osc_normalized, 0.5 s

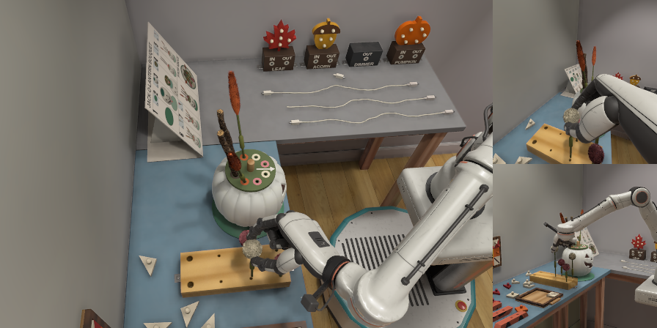R 687 188 245, 61 -20 -77, 9 -94 32, 17, tips 22 38 177, 22 91 178, 9 62 93, -14 58 82, -30 59 74. Base. Camera 763 539 1057, -8 -58 -81, -100 9 3

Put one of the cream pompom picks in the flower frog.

[0.004, -0.002, 0.013, -0.005, -0.012, 0.000, 0.96, 0.000, 0.000, 0.000, 0.000, 0.000, 0.000, 0.000, 0.007, -0.005, 0.003, 0.010, -0.008, 0.000, 0.000, 0.000, 0.000, 0.000, 0.000]
